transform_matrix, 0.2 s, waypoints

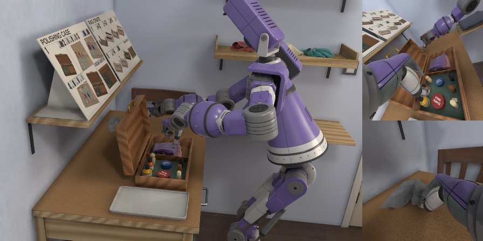R 734 -106 35, 56 39 -73, 64 -77 7, 0, tips 17 39 123, 17 54 124, 7 45 63, -10 43 56. L 352 309 193, 15 -15 -98, -69 69 -21, 24, tips 15 -19 124, 15 -75 125, 6 -43 74, -10 -40 66. Base. Camera -147 1474 826, 34 -85 -39, -92 -39 5
right matrix: 0.534 0.637 0.556 0.734 0.507 -0.767 0.393 -0.106 0.677 0.073 -0.732 0.035; gripper: 0.000; thumb: 0.017 0.039 0.123; index: 0.017 0.054 0.124; middle: 0.007 0.045 0.063; ring: -0.010 0.043 0.056
left matrix: -0.706 -0.692 0.149 0.352 -0.708 0.691 -0.145 0.309 -0.002 -0.208 -0.978 0.193; gripper: 0.024; thumb: 0.015 -0.019 0.124; index: 0.015 -0.075 0.125; middle: 0.006 -0.043 0.074; ring: -0.010 -0.040 0.066
base: 0.000 0.000 0.000

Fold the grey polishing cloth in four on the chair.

right matrix: 0.496 0.680 0.540 0.720 0.594 -0.720 0.360 -0.108 0.634 0.142 -0.761 0.048; thumb: 0.017 0.056 0.116; index: 0.019 0.039 0.117; middle: 0.007 0.044 0.063
left matrix: -0.706 -0.693 0.148 0.352 -0.708 0.691 -0.144 0.309 -0.003 -0.207 -0.978 0.192; gripper: 0.025; middle: 0.006 -0.044 0.074; ring: -0.010 -0.040 0.065
